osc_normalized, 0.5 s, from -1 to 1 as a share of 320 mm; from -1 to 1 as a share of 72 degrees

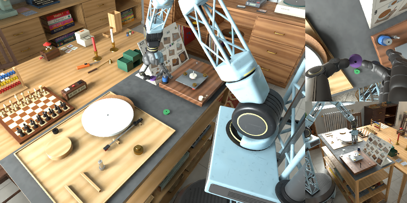R 562 -383 969, 0 1 -100, -75 -66 0, 31, tips 0 -30 159, 30 95 176, 0 25 160, -30 103 173. Base. Camera 223 589 1709, 25 -70 -67, -95 -32 -1

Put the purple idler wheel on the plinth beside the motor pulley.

[-0.136, -0.345, -0.032, -0.004, -0.004, -0.395, 0.79, 0.000, 0.000, 0.000, 0.000, 0.000, 0.000, 0.000, 0.000, 0.000, 0.000, 0.000, 0.000, 0.000, 0.000, 0.000]
